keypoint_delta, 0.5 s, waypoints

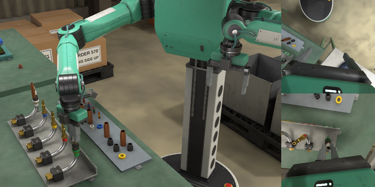R -242 736 1051, 0 100 -1, 78 -1 -63, 16. L 287 553 1085, 0 100 0, 85 0 -52, 110. Base. Camera 884, 0 47 88, 100 1 0

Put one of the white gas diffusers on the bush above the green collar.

R500507501514499490489499511 L499500501501499498501500498 B500500500
